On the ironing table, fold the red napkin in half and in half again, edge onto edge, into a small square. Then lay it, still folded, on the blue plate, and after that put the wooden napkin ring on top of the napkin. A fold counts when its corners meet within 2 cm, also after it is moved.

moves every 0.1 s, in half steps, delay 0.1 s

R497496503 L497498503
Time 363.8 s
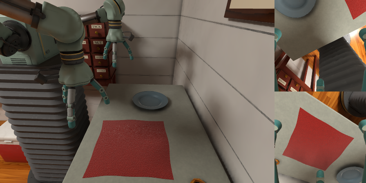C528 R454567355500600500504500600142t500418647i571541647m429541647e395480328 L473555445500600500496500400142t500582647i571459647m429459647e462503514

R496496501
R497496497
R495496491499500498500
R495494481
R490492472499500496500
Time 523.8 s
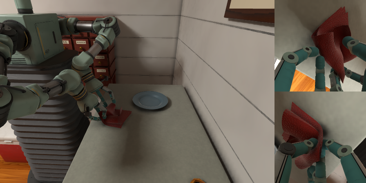C528 R455613403541589521410535528000t500487647i505502647m495504647e410547325 L456610425548585479585449487036t500554647i510494647m490494647e460521485

Lt500506501
Lt500507501
Lt500508500
Lt500507500
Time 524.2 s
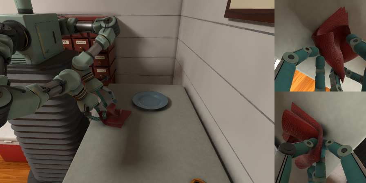C528 R455613403541589521410535528000t500487647i505502647m495504647e410547325 L456610425548585479585449487041t500562649i510494647m490494647e460521485

Lt500507500
Lt500507500
Lt500507499
Lt500508498
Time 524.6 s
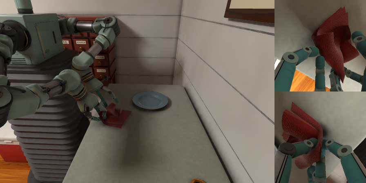C528 R455613403541589521410535528000t500487647i505502647m495504647e410547325 L456610425548585479585449487048t500572649i510494647m490494647e460521485

Lt500508498
Lt500493499
Lt500492500
Lt500492500
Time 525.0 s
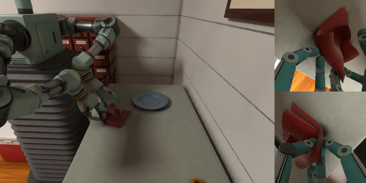C528 R455613403541589521410535528000t500487647i505502647m495504647e410547325 L456610425548585479585449487052t500578648i510494647m490494647e460521485

Lt500489499
Lt500488499
Lt500490499
hold
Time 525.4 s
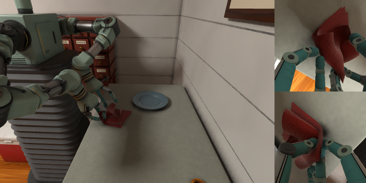C528 R455613403541589521410535528000t500487647i505502647m495504647e410547325 L456610425548585479585449487042t500563647i510494647m490494647e460521485

Lt500498500
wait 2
L499508502
L501518502
L504526501
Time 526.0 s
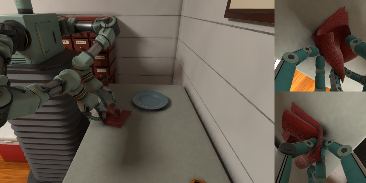C528 R455613403541589521410535528000t500487647i505502647m495504647e410547325 L456611425548585479585449487038t500558647i510494647m490494647e460521485

L508526500500498500500
L514518498
L518508499
L516502500
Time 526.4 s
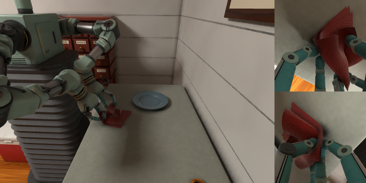C528 R455613403541589521410535528000t500487647i505502647m495504647e410547325 L458615425548585480585449488038t500558647i510494647m490494647e460525485

hold
hold
hold
hold
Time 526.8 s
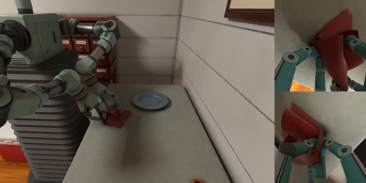C528 R455613403541589521410535528000t500487647i505502647m495504647e410547325 L460616425548585480585449488038t500558647i510494647m490494647e461525486

hold
hold
hold
hold
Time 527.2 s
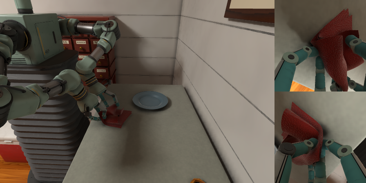C528 R455613403541589521410535528000t500487647i505502647m495504647e410547325 L460616425548585480585449488038t500558647i510494647m490494647e461525486

hold
hold
hold
L497496505501502512500e504496515
L496496507502502524500
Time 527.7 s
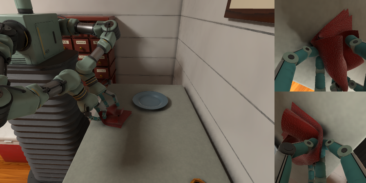C528 R455613403541589521410535528000t500487647i505502647m495504647e410547325 L460616425548585480585449488038t500558647i510494647m490494647e461525486

L497494511501504535500
L495496512502504539500
L495496512503504541500
L494496510503504541500
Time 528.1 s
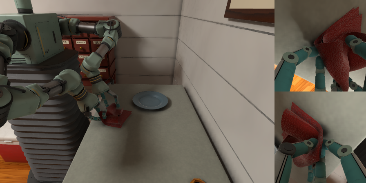C528 R455613403541589521410535528000t500487647i505502647m495504647e410547325 L459616426531593481593466486038t500558647i510494647m490494647e462525493

L494498510503504541500
L490498509502504539500
L481500507501502529500
L469500506500502516500e501502504
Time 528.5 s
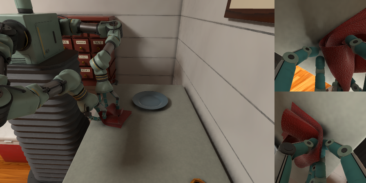C528 R455613403541589521410535528000t500487647i505502647m495504647e409547325 L458616428509598482598488483038t500558647i510494647m490494647e463526500

L460496507e500500500
L456494508e499496496
Re501500502 L458488507
L458490507
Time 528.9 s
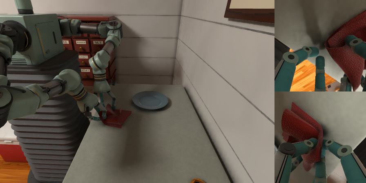C528 R455613403541589521411535528000t500487647i505502647m495504647e409547325 L452615428504598482598493482038t500558647i510494647m490494647e463527501

L460490507
R499496502 L464486505
L474488505
hold
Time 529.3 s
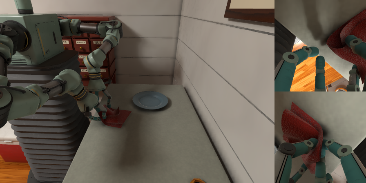C528 R455613403541589521410535528000t500487647i505502647m495504647e409548325 L445614429504598482598493482038t500558647i510494647m490494647e463526500

hold
hold
hold
hold
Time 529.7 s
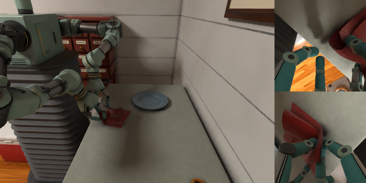C528 R455613403541589521410535528000t500487647i505502647m495504647e409548325 L444614429504598482598493482038t500558647i510494647m490494647e463526500

hold
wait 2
L501480502
L501460502
L502440501
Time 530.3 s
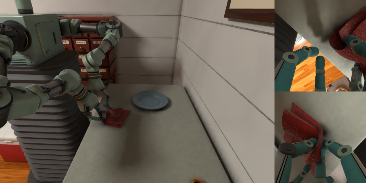C528 R455613403541589521410535528000t500487647i505502647m495504647e409548325 L445612429504598482598493482038t500558647i510494647m490494647e463525500

L504432501
L502448501e499458504
L501470502
hold
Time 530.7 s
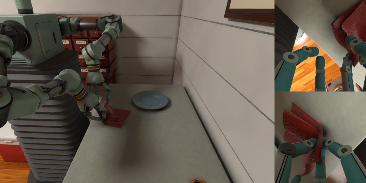C528 R455613403541589521411535528000t500487647i505502647m495504647e409548325 L445603429504598482598493482038t500558647i510494647m490494647e463518501

hold
hold
hold
hold
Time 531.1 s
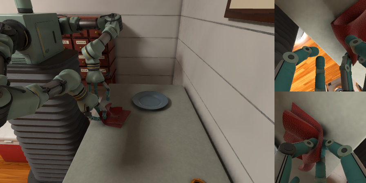C528 R455613403541589521410535528000t500487647i505502647m495504647e409547325 L446603429504598482598493482038t500558647i510494647m490494647e463517501

hold
L520494507499500504500t500495500i496502500m503502500
L542492511498500509500t500493500i495503500m504503500
L562490514497500511500i495503500m504503500
L569490517497500511500t500495500i496502499m505503500
L571490518497500511500t500495500
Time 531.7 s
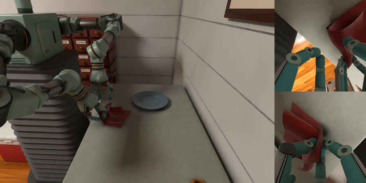C528 R455613403541589521411535528000t500487647i505502647m495504647e409547325 L451602430500598481598497482030t500552647i507496647m492496647e464517505

L573490518497500511500t500495500i497501499
L573490516495502512500t500495500
L571490516495502512500t500495500
L562492514497500511500t500495500
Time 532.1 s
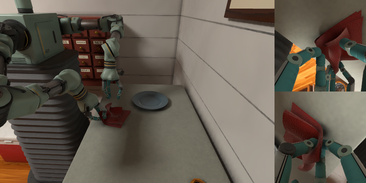C528 R455613403541589521411535528000t500487647i505502647m495504647e409547325 L463601433493598480598503482024t500546647i507497648m493497648e464519511

L551492513498500509500t500495500
L531494508t500495500
L514494505499500502500t500495500
L503496503t500495500
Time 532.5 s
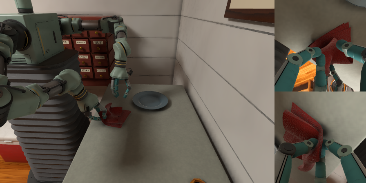C528 R455613403541589521410535528000t500487647i505502647m495504647e409547325 L473600435488597478598508482020t500540647i507497648m493497648e464520513

Lt500495500
Lt500494500
Lt500494500
Lt500494500
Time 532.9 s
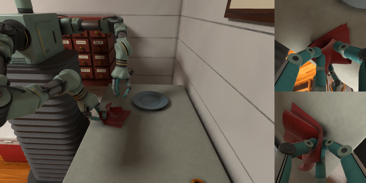C528 R455613403541589521410535528000t500487647i505502647m495504647e409547325 L473600435487597478598509482016t500534647i507497648m493497648e464521513

Lt500494500
Lt500494500
Lt500494500
Lt500494500
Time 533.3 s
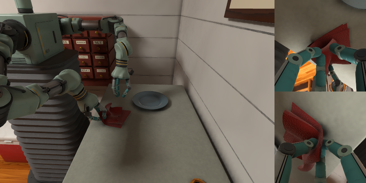C528 R455613403541589521410535528000t500487647i505502647m495504647e409547325 L473600435487597478598509482011t500526647i507497648m493497648e464521513

Lt500494500
Lt500494500
Lt500494500
Lt500494500
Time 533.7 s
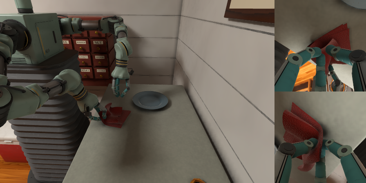C528 R455613403541589521410535528000t500487647i505502647m495504647e409547325 L473600435487597478598509482006t500519647i507497648m493497648e464521513

Lt500494500
R502484506494496500500 L497496513495496497500t500494500
R508466508487492499500 L495494528486490495500t500494500
R514448515482488496500 L493490543480484493500t500494500
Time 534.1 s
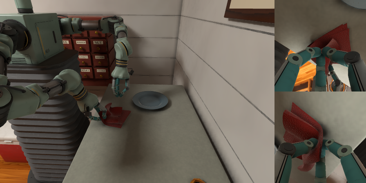C528 R455613403541589521410535528000t500487647i505502647m495504647e410547326 L473600435487597477598508482001t500512647i507497648m493497648e464521514

R519438518480486495500 L491490550475482492500t500494500
R520438520477484498500 L489490551473482491500t500495497i493504496m507504496
R522442519475484500500 L486492549473480491500i493504496m507504496
R521448517474482505500 L485492543471480491500t500496497
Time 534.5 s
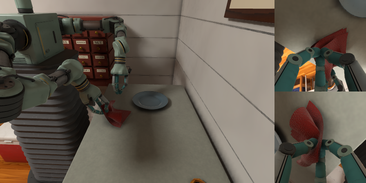C528 R459604405541590514409539517000t500487647i505502647m495504647e418543329 L473598442495593464600502491000t500508648i506496648m494496648e463522529

R521452517473482507500 L484494542471482491500t500495498i493504496m507504496
R521454517472482510500 L482496540471482491500
R524452520472482510500 L481496538472484489500
R524452520474482511500 L479496537473484491500
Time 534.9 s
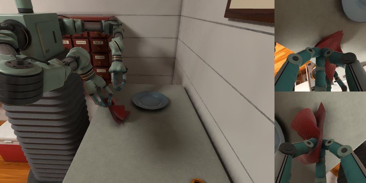C528 R462597407537593505407537501000t500487647i505502647m495504647e429535336 L471597448504586449600496502000t500508647i506497648m494497648e458528545

R522452521475482509500 L480498532475486490500
R514462515483488507500 L483498523482488494500e470534550
R506478509490492503500 L489498511489494497500e484516525
R499490504
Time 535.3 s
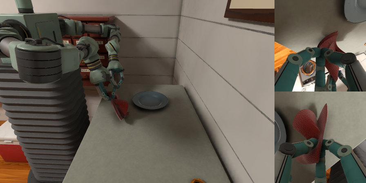C528 R466589410532595495406531487000t500487647i505502647m495504647e438526344 L469597452513577438599492510000t500508647i506497648m494497648e452535557

R495490512 Lm506504496
Li494504496
hold
hold
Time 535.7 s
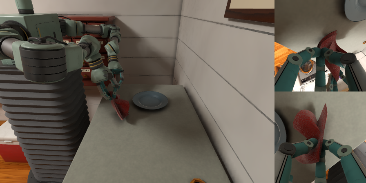C528 R467589409531595494406530486000t500487647i505502647m495504647e439525345 L468597452513576437599492512000t500508647i506497648m494497648e450536559

hold
R489492513
R488492516
R486490518
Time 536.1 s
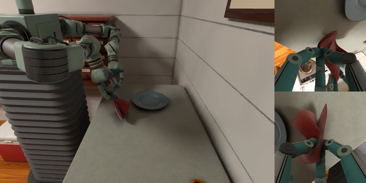C528 R467589409531595494406530485000t500487647i505502647m495504647e440524346 L468597452513576437599492511000t500508647i506497647m494497647e450536559

hold
R489492513
Lm505504497
hold
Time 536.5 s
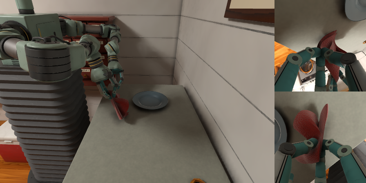C528 R467589410531595494406530486000t500487647i505502647m495504647e440524347 L468597452513576437599492511000t500508647i506497647m494497647e450536559

R491494506 Li495504497
Lt500496498
L495496514504498499500
L497494505512496499500
L498490494523496500500
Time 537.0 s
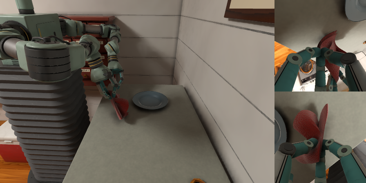C528 R467589411531595494406530485000t500487647i505502647m495504647e440524347 L468597452513577438599492512000t500508647i506497647m494497647e450536559

L500490477532496502500
R500500494 L504492460534496503500
R505504486 L509494454534498503500
R506502490 L507496463528498503500
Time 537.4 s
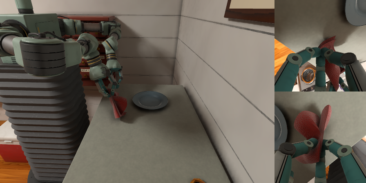C528 R465588412532595494406531485000t500487647i505502647m495504647e439525346 L468596451514586451599491513000t500508647i506497647m494497647e456529549

L503494479519498501500i495503496
hold
R494494510 Li495503497
R494494510
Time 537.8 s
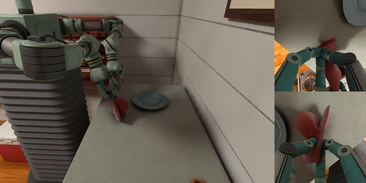C528 R466588410531595494406530486000t500487647i505502647m495504647e439525346 L469596446514591461599491513000t500508647i507497647m494497647e461524537

hold
hold
R500498500
hold
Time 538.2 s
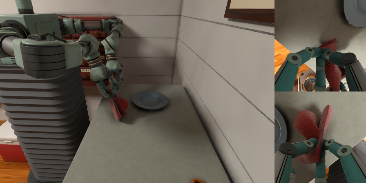C528 R466588411532595494406531485000t500487647i505502647m495504647e439525346 L468596447514591461599491513000t500508647i507497647m494497647e460524538

hold
hold
hold
Lt500509498i509495500m491495500
Lt500510498
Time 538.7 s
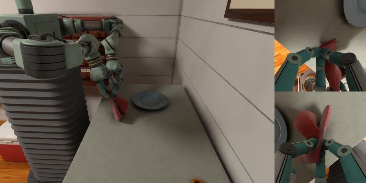C528 R466588411532595494406531485000t500487647i505502647m495504647e439525346 L468596447514591461599491513000t500508647i507497647m494497647e460524538

Lt500518503i508495500
Lt500525505i508495499m492495499
Lt500525504i508495499m492495499
Lt500526502i508495500m491495500
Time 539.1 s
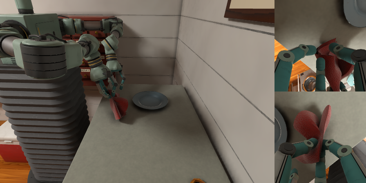C528 R466588411532595494406531485000t500487647i505502647m495504647e439525346 L469596447514591461599491513030t500532650i516491646m484491647e460524538

Lt500526499m494496500
Lt500526497
Lt500524496
hold
